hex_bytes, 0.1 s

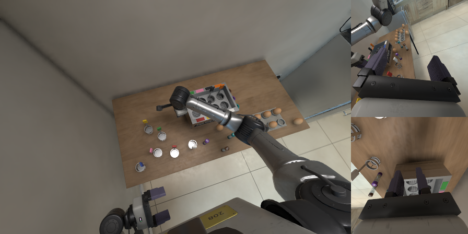R 19 718 292, 0 100 0, -36 0 93, 30. L -42 590 -123, 94 18 28, 15 54 -83, 94. Base. Camera 901, 0 94 34, 100 0 0

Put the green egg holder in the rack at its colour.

9157C88238017FC7F3AE2800800800800800800000800800800
